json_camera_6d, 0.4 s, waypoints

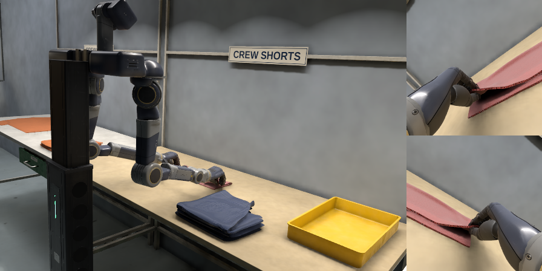R 69 235 1744, 28 67 69, 58 -68 44, 0, tips 14 41 125, 21 54 127, 3 52 126, -13 47 122, -28 48 109. L -145 180 1951, 37 71 60, -58 68 -44, 0, tips 16 -38 125, 23 -52 126, 4 -49 125, -12 -47 122, -27 -49 110. Base. Camera 612, 6 -98 -20
{"right": {"position": [0.069, 0.235, 1.744], "rotation": [-0.766, -0.277, 0.580, 0.581, -0.684, 0.440], "gripper": 0.000, "thumb": [0.014, 0.041, 0.125], "index": [0.021, 0.054, 0.127], "middle": [0.003, 0.052, 0.126], "ring": [-0.013, 0.047, 0.122], "little": [-0.028, 0.048, 0.109]}, "left": {"position": [-0.145, 0.180, 1.951], "rotation": [0.724, 0.181, -0.666, -0.579, 0.684, -0.444], "gripper": 0.000, "thumb": [0.016, -0.038, 0.125], "index": [0.023, -0.052, 0.126], "middle": [0.004, -0.049, 0.125], "ring": [-0.012, -0.047, 0.122], "little": [-0.027, -0.049, 0.110]}, "base": [0.000, 0.000, 0.000]}

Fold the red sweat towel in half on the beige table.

{"right": {"position": [0.069, 0.235, 1.745], "rotation": [-0.767, -0.279, 0.577, 0.581, -0.682, 0.443], "gripper": 0.000, "thumb": [0.020, 0.080, 0.104], "index": [0.019, 0.030, 0.115], "middle": [0.005, 0.040, 0.119], "ring": [-0.013, 0.047, 0.122], "little": [-0.028, 0.048, 0.109]}, "left": {"position": [-0.145, 0.179, 1.953], "rotation": [0.725, 0.182, -0.665, -0.580, 0.682, -0.445], "gripper": 0.000, "thumb": [0.020, -0.077, 0.105], "index": [0.018, -0.028, 0.115], "middle": [0.005, -0.040, 0.120], "ring": [-0.012, -0.047, 0.122], "little": [-0.028, -0.050, 0.109]}, "base": [0.000, 0.000, 0.000]}
